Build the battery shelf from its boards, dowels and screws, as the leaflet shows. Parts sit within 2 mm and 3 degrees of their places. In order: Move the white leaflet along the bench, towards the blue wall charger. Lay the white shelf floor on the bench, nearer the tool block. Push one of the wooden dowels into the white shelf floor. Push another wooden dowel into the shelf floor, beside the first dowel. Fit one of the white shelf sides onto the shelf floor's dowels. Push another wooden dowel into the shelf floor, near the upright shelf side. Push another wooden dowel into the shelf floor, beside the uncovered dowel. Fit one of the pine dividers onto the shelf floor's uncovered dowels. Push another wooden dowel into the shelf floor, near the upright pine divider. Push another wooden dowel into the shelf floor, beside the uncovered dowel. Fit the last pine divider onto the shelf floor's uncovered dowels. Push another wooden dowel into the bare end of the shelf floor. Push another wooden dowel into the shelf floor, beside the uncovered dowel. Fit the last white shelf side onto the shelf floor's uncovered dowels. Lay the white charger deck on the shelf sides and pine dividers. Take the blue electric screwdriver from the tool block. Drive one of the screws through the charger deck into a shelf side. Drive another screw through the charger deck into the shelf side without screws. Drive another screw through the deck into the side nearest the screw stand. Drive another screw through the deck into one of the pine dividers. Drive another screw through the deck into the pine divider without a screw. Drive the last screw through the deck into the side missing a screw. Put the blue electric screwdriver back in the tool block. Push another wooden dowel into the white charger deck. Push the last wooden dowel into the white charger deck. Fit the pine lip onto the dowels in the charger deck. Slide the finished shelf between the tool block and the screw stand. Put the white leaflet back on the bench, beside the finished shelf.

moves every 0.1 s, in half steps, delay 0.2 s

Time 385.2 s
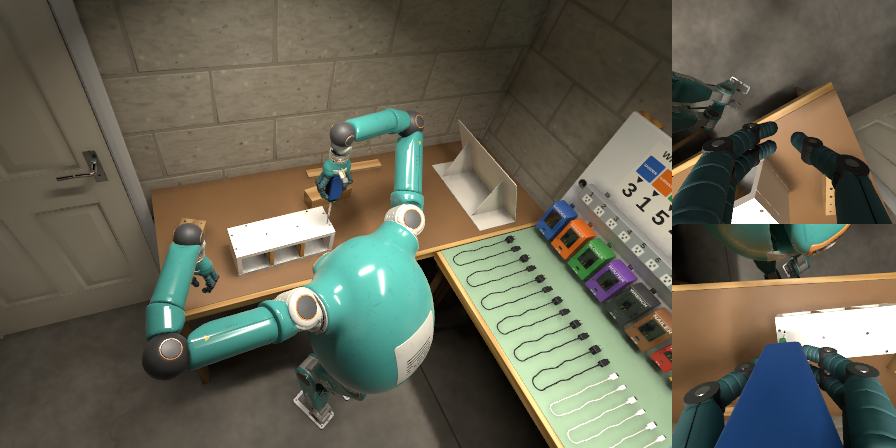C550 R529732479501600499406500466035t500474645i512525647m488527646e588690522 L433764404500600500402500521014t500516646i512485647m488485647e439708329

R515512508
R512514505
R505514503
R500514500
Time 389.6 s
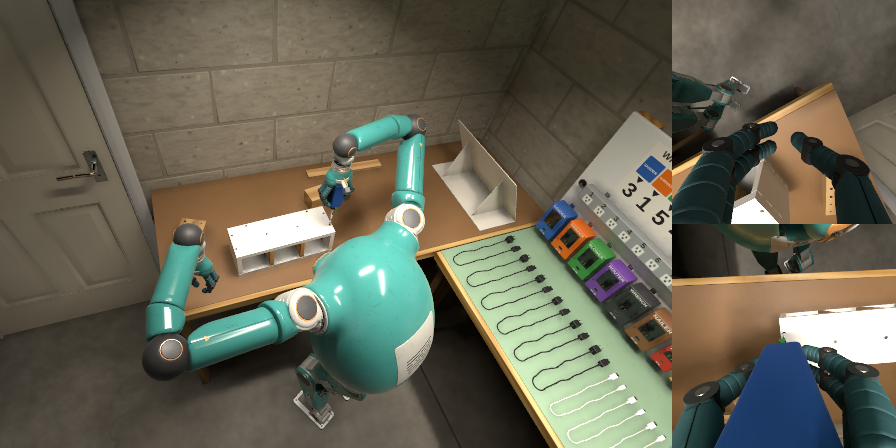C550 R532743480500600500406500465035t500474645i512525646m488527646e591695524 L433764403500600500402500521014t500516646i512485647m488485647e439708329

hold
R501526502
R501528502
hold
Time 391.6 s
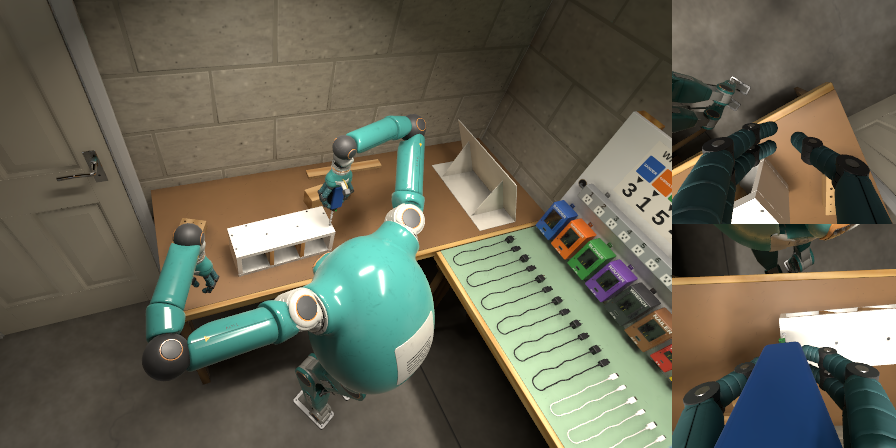C550 R532745480500600500406500465035t500474645i512525646m488527646e591695525 L433764403500600500402500521014t500516646i512485647m488485647e439708329

R500526503
R500526503
R501526502
hold
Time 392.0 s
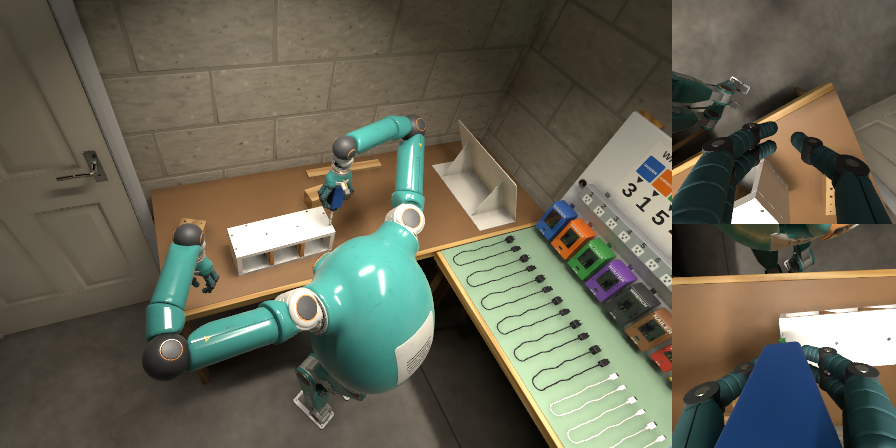C550 R532745480500600500406500465035t500473645i512525646m488527646e591696525 L433764403500600500402500521014t500516646i512485647m488485647e439708329

hold
hold
hold
hold
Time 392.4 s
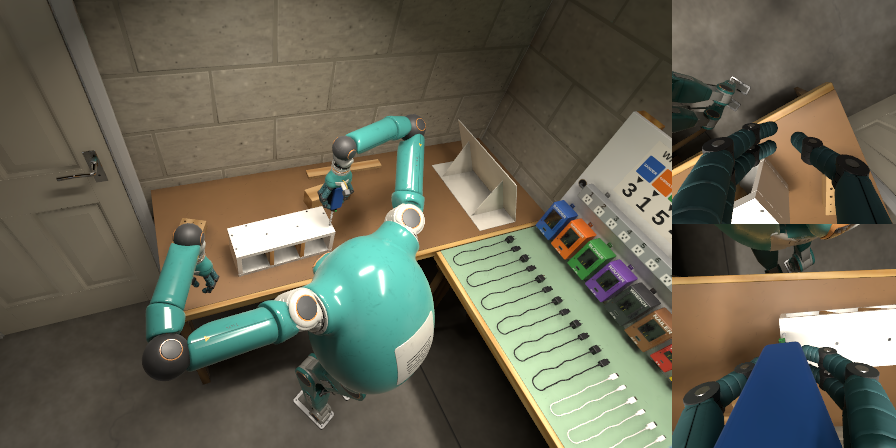C550 R532745480500600500407500465035t500474645i512525646m488527646e591696525 L433764403500600500402500521014t500516646i512485647m488485647e439708329

R501524502
hold
R501524502
R500526503
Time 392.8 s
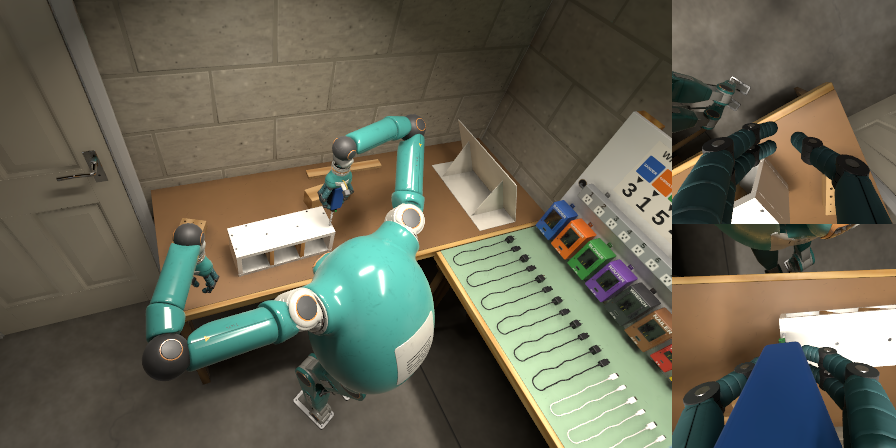C550 R532745480500600500407500465035t500474645i512525646m488527646e591696525 L433764403500600500402500521014t500516646i512485647m488485647e439708329

hold
R501526502
hold
R501526502
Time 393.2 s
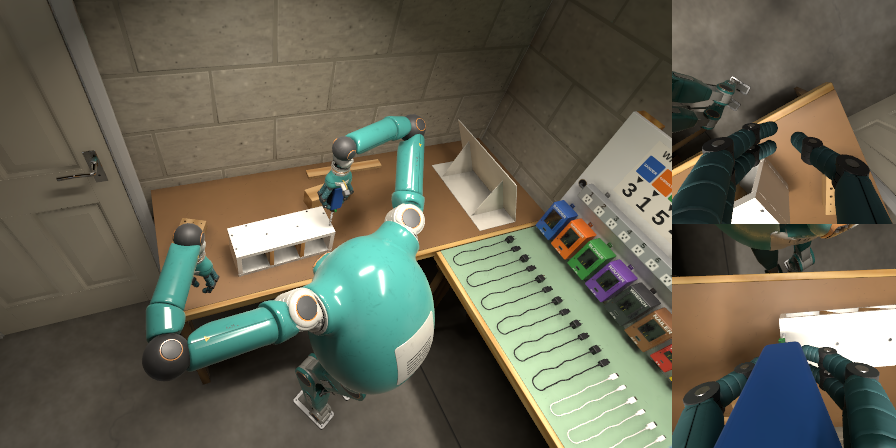C550 R532746480500600500407500464035t500473645i512525646m488527646e591696525 L433764403500600500402500521014t500516646i512485647m488485647e439708329

hold
R501528502
hold
hold
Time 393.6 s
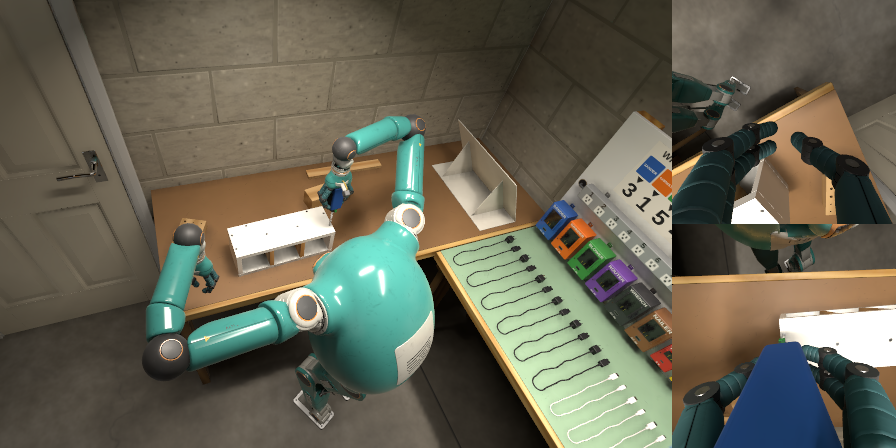C550 R532746480500600500407500464035t500473645i512525646m488527646e591696525 L433764403500600500402500521014t500516646i512485647m488485647e439708329

hold
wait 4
R500516503
R500502503e506496498
R501488502
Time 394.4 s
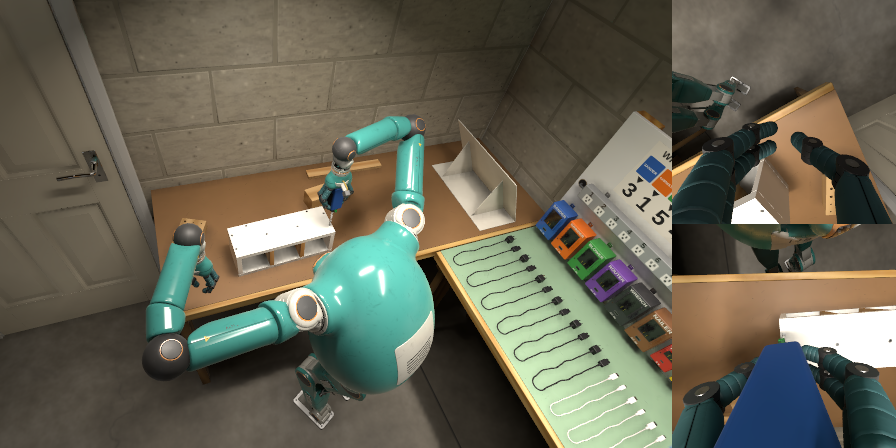C550 R532746480500600500407500464035t500473645i512525646m488527646e591696525 L433764403500600500402500521014t500516646i512485647m488485647e439708329

R503474500
R503466500
R500470500
hold
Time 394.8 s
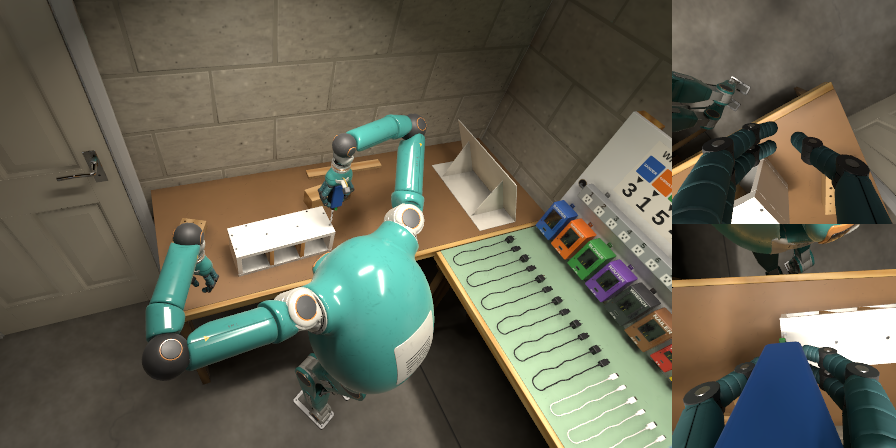C550 R532742480501600499406500466035t500474645i512525647m488527646e592695524 L433764404499600500402499521014t500516646i512485647m488485647e439709329

R498496501
hold
hold
hold
